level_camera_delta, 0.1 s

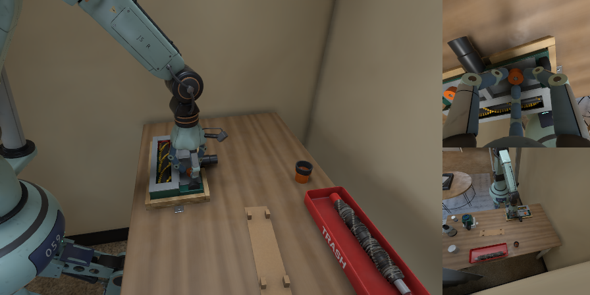R -88 458 555, -1 100 0, -61 -1 -79, 30, tips 0 -24 146, 19 11 146, -20 11 147. Base. Camera 517, 0 57 82, 100 1 0

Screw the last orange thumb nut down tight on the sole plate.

R501497500500445500503t500499500i501500500m499501500
